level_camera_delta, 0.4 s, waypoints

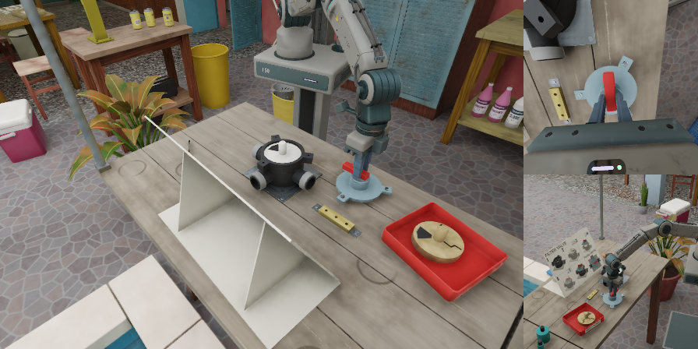R 236 515 619, 0 100 0, 74 0 68, 18. Camera 581, -2 65 76, 100 3 0

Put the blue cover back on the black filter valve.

R441350519500500500482
